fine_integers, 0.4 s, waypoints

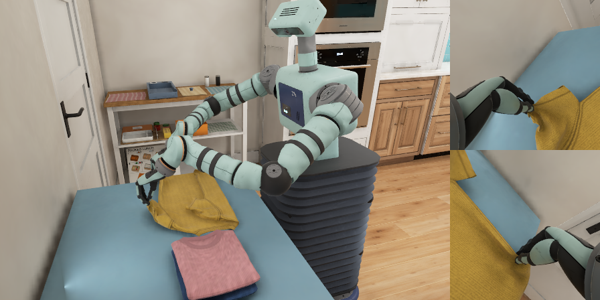R 602 -121 34, 9 0 -100, 100 2 9, 0, tips 12 33 106, 17 42 105, 3 40 106. L 653 135 81, 9 0 -100, -99 5 -9, 0, tips 13 -37 105, 19 -45 106, 3 -38 106. Base. Camera 633 992 588, -24 -89 -39, -96 27 -2
60168,-12103,3353,21586,21957,1002,0,1250,3301,10592,1748,4209,10548,281,4030,10648,65336,13534,8124,-21176,22300,-1038,0,1302,-3702,10501,1918,-4471,10623,271,-3835,10567,0,0,0

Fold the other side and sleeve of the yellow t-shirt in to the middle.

58525,-12092,4582,21037,21415,2055,0,1632,6714,8913,1577,2281,9558,430,2894,9978,60815,13321,11189,-20678,21758,-2089,42,1694,-6643,8972,1511,-2321,9514,493,-2889,9960,28,1,0
